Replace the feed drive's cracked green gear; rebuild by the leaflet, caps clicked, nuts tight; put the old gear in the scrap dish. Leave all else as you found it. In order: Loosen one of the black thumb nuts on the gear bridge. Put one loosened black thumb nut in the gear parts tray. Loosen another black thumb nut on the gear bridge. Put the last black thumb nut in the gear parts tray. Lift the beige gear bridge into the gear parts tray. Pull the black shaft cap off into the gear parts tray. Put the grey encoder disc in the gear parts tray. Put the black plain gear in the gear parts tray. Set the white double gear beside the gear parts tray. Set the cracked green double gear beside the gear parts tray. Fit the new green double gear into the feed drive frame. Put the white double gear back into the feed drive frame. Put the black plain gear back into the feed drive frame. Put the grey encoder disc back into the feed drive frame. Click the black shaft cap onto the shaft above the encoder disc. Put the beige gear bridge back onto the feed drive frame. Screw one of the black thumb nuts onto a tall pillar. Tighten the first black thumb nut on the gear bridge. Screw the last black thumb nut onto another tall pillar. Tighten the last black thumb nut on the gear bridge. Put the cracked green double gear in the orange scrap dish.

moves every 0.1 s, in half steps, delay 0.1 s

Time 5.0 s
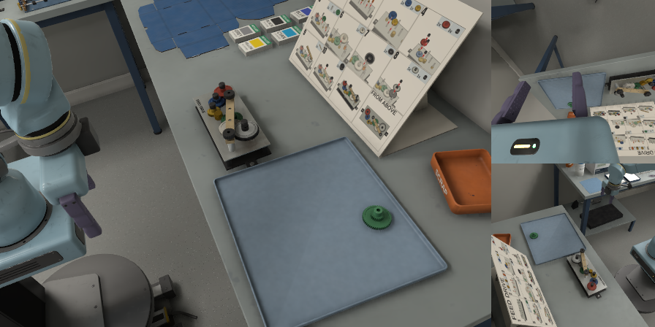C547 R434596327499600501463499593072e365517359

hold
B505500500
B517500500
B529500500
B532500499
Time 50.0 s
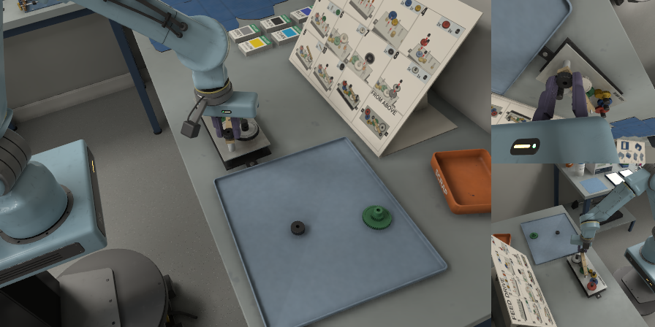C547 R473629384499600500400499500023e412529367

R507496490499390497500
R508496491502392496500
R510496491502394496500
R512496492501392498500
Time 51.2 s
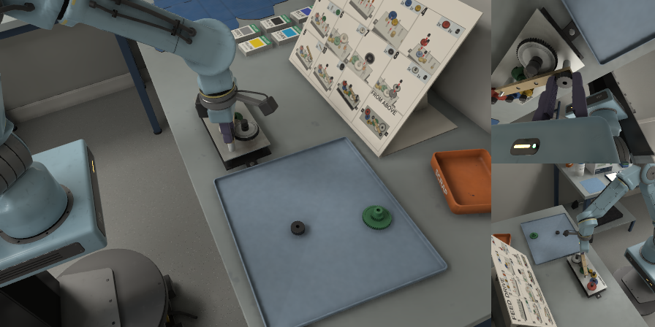C547 R476629381500600500492500400026e415532353

R501498494500502500508
R500500496500502500500
R499502497500504500500
R495502502502530501500
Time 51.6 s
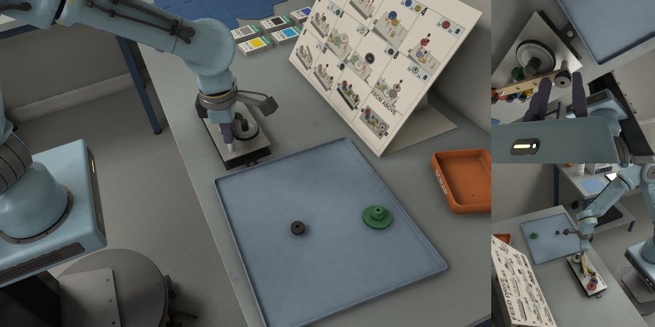C547 R476629380500600500490500400034e414532353

R489504504502566501500
R486502507500592500500
R488502508500604500500
R491500511502608501500
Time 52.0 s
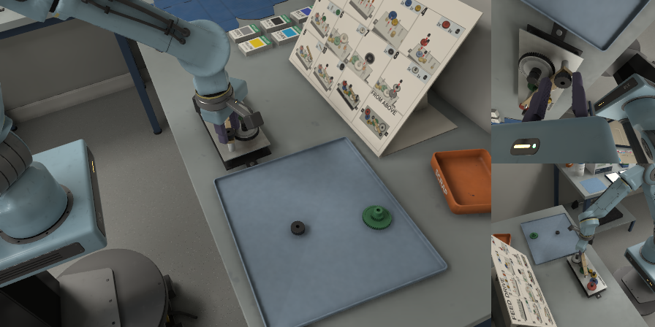C547 R474629382500600500434500425034e412530359

R493500512502608501500
R494500513500610500500
R496500514500610500500
R498500514500608500500
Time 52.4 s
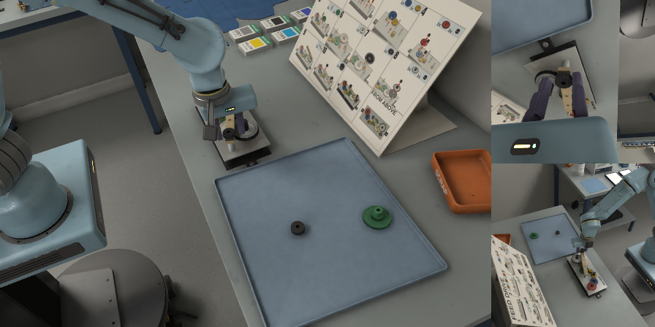C547 R473629384500600500400500497034e411528366

R503500514500606500500
R507498514502608501500
R508500512502608501500
R509500510500608500500
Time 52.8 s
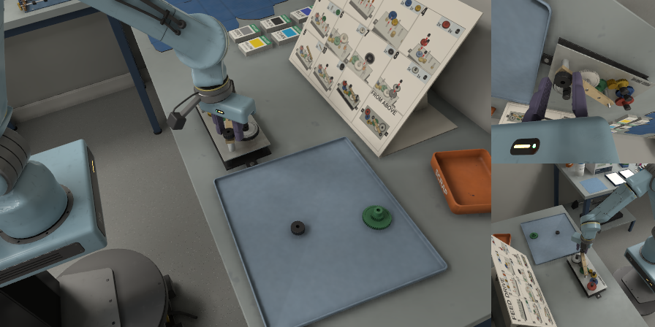C547 R474629387500600500429500570034e411528373

R512500507500610500500
R515500505502612501500
R514500502501612503500
R515500500499612502500
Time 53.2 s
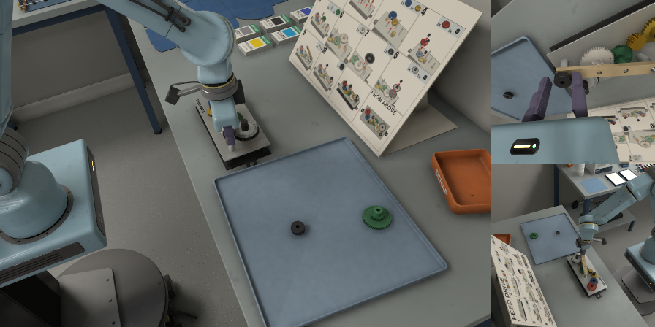C547 R476629388500600500504500600034e412529379

R515500496500616500500
R512500492500616500500
R511500490500618500500
R510502487500620500500
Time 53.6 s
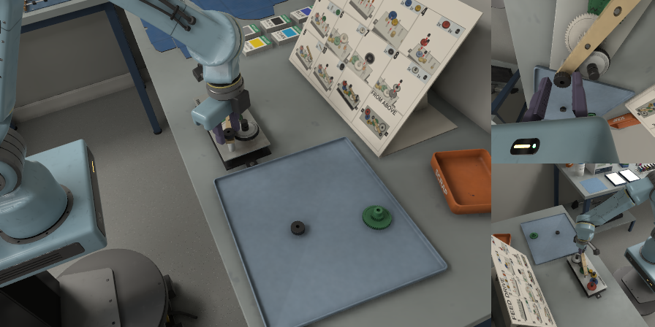C547 R479629387500600500579500561034e413531386

R506500485502620501500
R503500484503618499500
R498500484500620500500
R496500485500618500500e496506524
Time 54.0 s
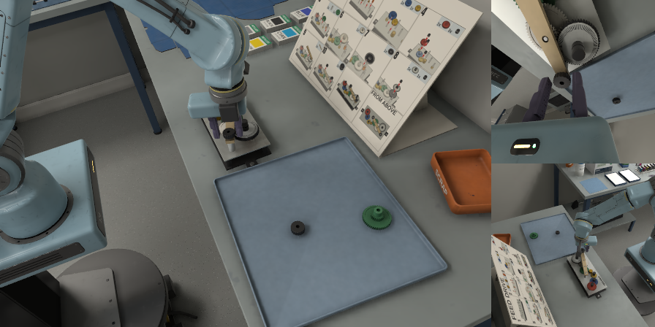C547 R480629383500600500597500476034e414532392

R492500488500620500500
R488500486500620500500
R486500492500618500500
R485500494500620500500
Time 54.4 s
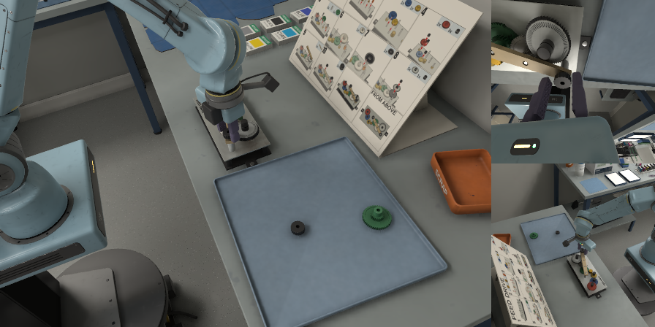C547 R478629381500600500542500409034e412534399

R486500496501612498500
R487500499501600498500
R492500503500570500500
R497500507500532500482
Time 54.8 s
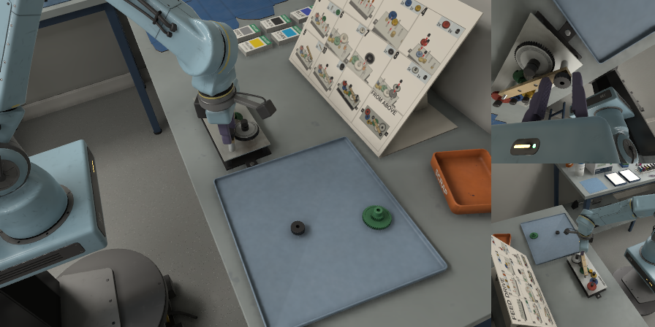C547 R475629381500600500473500404034e411536407

R499502506
R501500503
hold
hold
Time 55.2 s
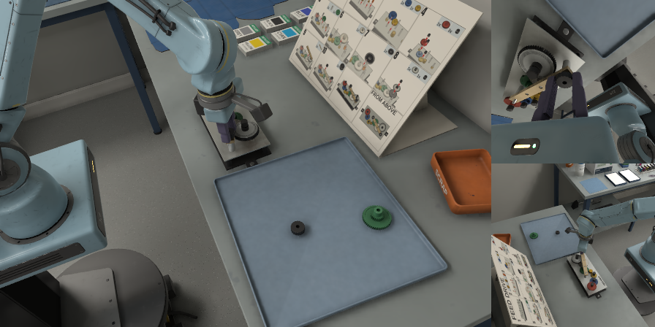C547 R475629381501600500470500405024e411537408

hold
R500500500500498500490
R502500501500476500500
R506500501499440502500
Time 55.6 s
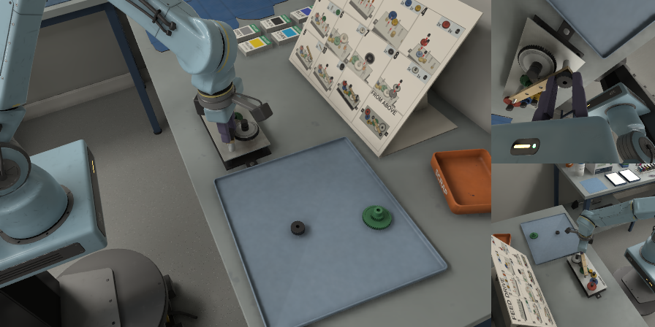C547 R476629381501600500476500403023e411536407

R510500502499410502500
R512500503500390500500
R511500505500382500500
R510500507500382500500
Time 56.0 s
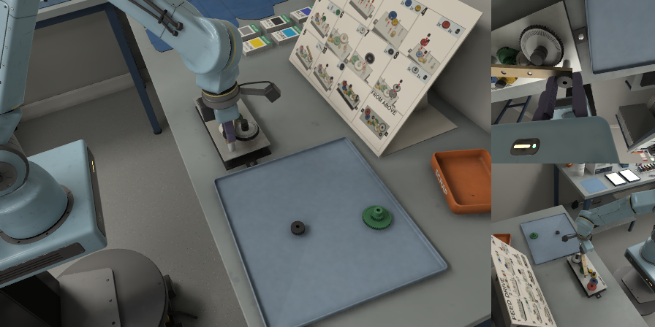C547 R478629382500600500550500414023e412533399

R508500508500382500500
R506500511500380500500
R504500511498382499500
R502500512498378499500
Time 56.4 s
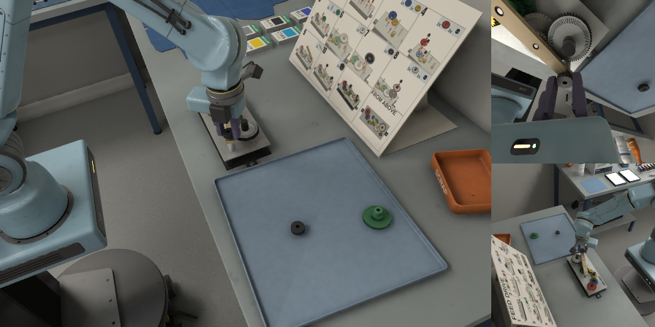C547 R479629384500600500599500484023e413532391

R500500511500380500500
R495500511500380500500
R494500508498380499500
R492500508498380499500
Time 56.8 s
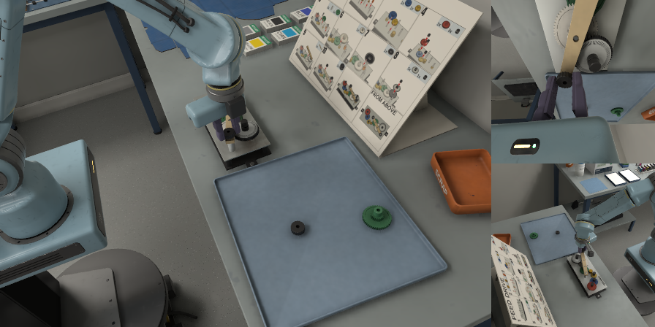C547 R478629386499600500574500568023e413530384

R491500505500382500500
R490500502500384500500
R491500500498384499500
R492500499498384499500
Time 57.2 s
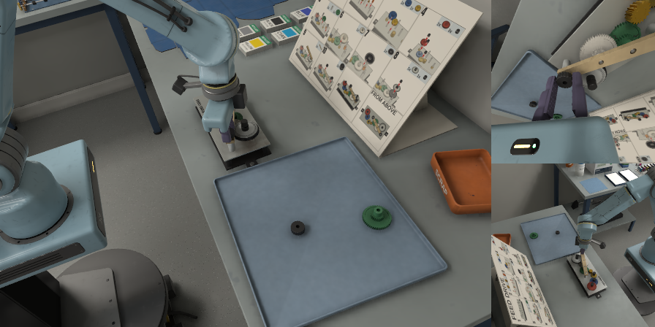C547 R476629387499600500495500600023e412529378

R493500497499386497500
R493500495499386497500
R494500493499386497500
R497500492499390497500
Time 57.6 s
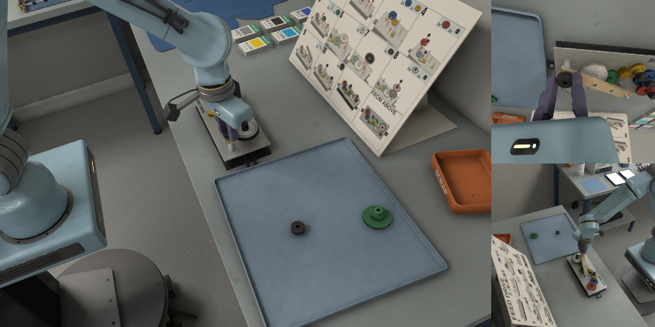C547 R474629386499600500429500570023e411529374

R498500490499390497500
R500500489499388497500
R502500490499392497500
R504500491499392497500
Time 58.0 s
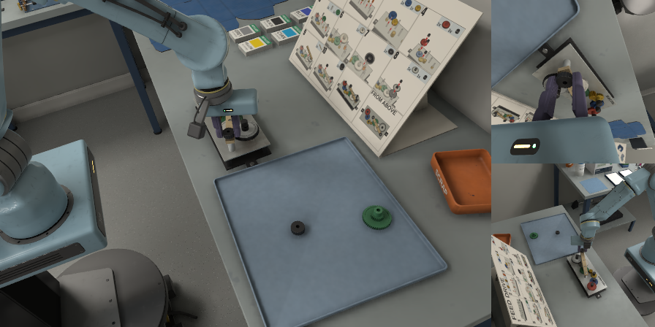C547 R473629384499600500401499485023e411529366

R506500492501392498500
R508500492501392498500e508508462
R509500493501390498500e509508460
R511500496501396498500e509510465
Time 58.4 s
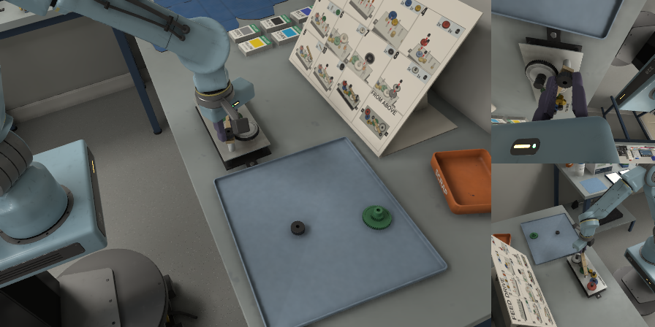C547 R474629382499600499443499418023e413530358

R510500498501404498500
R509500500501430498500
R504500502501464498500
hold
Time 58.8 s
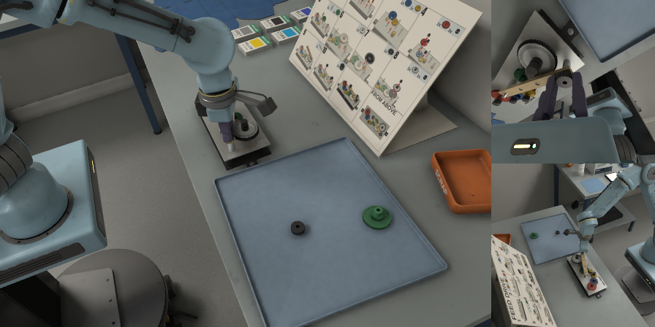C547 R476629382500600499491499400023e415532354

hold
R501500498503502499510
R501500494
hold
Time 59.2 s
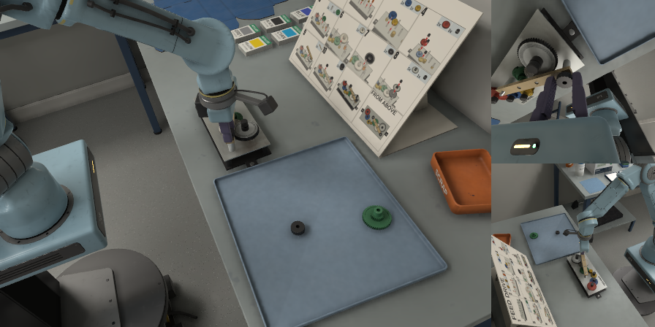C547 R476629381500600500491500400034e414532353

R499500497500506500500
R493500501500538500500
R490500502500572500500
R489500506500594500500
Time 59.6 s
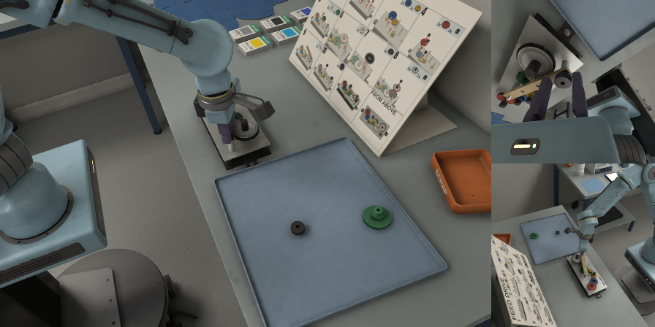C547 R475629381501600500465500406033e413531356

R488500508502606501500
R489500510502608501500
R493500512502608501500
R495500515499608502500
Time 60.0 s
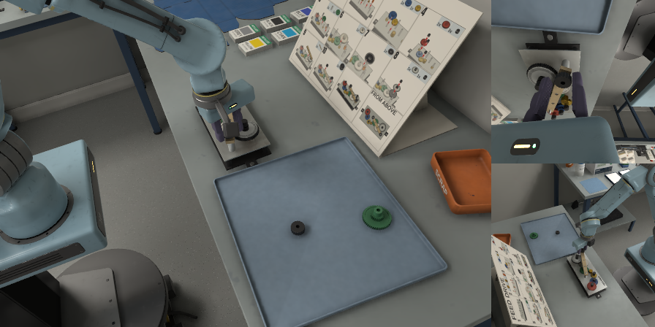C547 R473629383501600500408501460033e411529363

R496500514499608502500
R500500515500610500500
R503500514500610500500
R507500514500606500500
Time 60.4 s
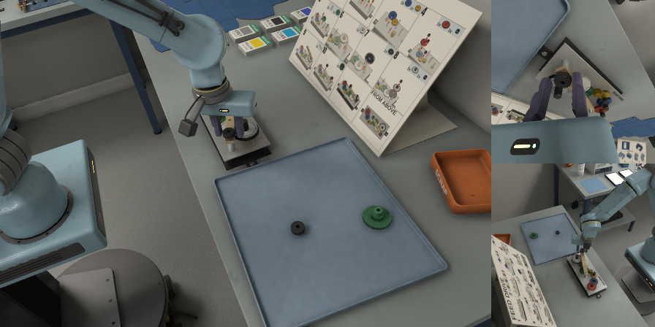C547 R473629386500600500409500540033e410528370

R509500510502606501500
R511500509502608501500
R513500506500612500500
R513500506500612500500
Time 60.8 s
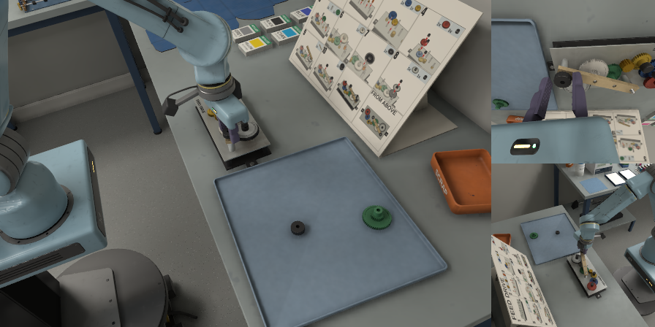C547 R475629388500600500466500594033e411529376

R514500502500616500500
R516500498500614500500
R515500496502614501500
R512500492502616501500
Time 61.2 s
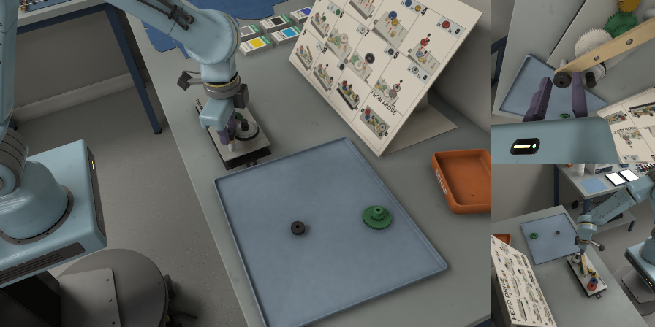C547 R478628388500600500550500587033e413530382

R512500488500618500500
R508500486500620500500
R505500485500620500500
R503500484502618501500
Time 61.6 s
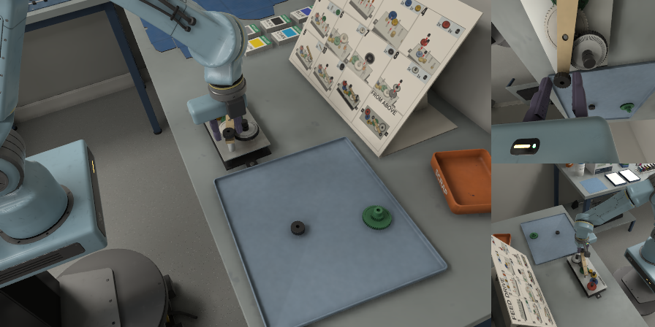C547 R480628385500600500599500516033e413532389

R500500485502618501500
R496500485500620500500e498504525
R490502487500620500500
R488500488500618500500
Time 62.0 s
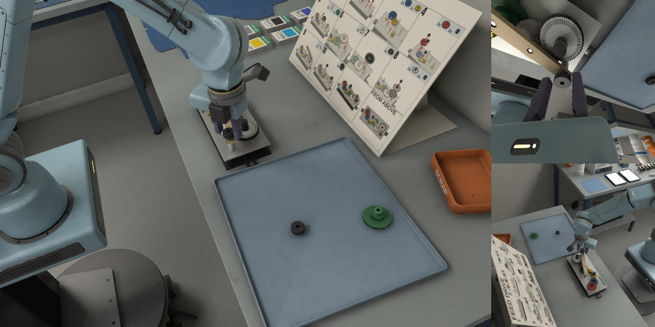C547 R479628382500600500574500432033e413533395

R486500492500618500500
R485500495500618500500
R486500498500608500500
R488500502501594498500
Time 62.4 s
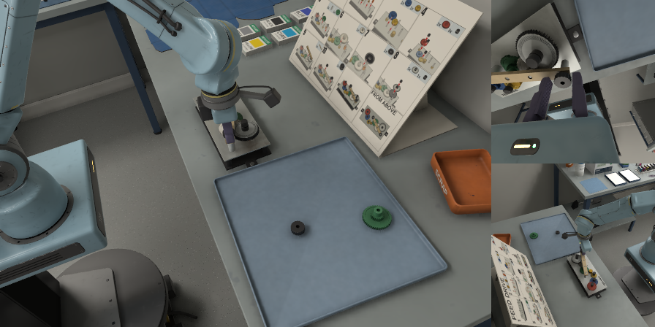C547 R476628381500600500497500400033e411535404

R494500504501562498500
R499500506500522500482
hold
hold
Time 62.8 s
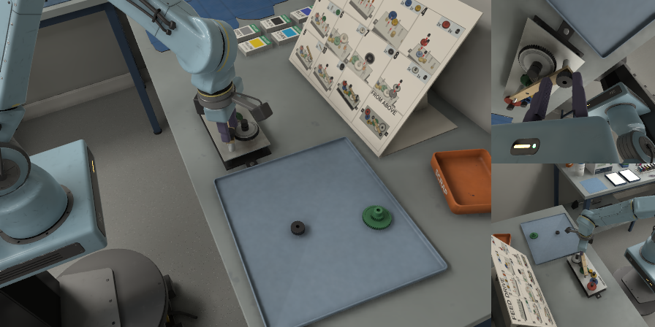C547 R475628381500600500470500405026e410536408

R501502503500500500500
hold
hold
R500502500500496500500
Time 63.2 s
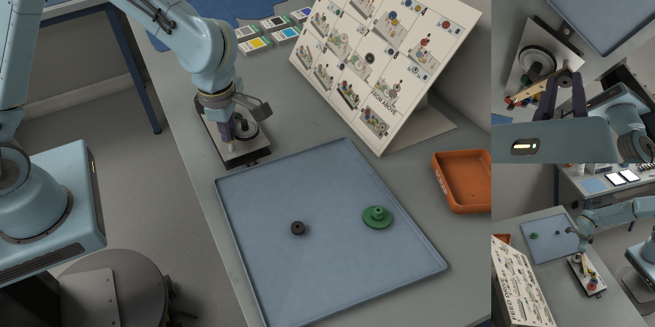C547 R476628381500600500470500405023e410536408

R502502501500468500490
R506502501500434500500
R510502502500406500500
R512502503500388500500
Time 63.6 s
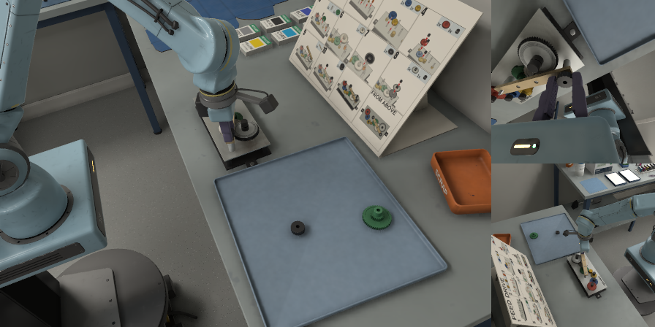C547 R477628381500600501512500401023e411534402

R511502505500382500500
R509502508498378499500
R507502509498378499500
R506502511498376499500
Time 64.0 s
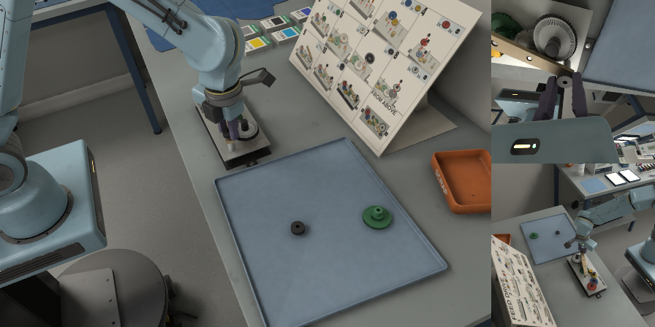C547 R479628383500600501585500447023e412532394

R504502511498378499500
R502500512498378499500
R498500510498378499500
R495500511498380499500
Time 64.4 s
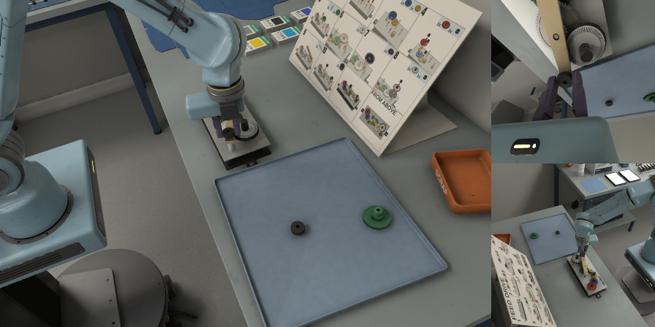C547 R479628385499600500594500533023e413531387

R494500508498380499500
R492500508500380500500
R491500505500380500500
R492500503499386497500
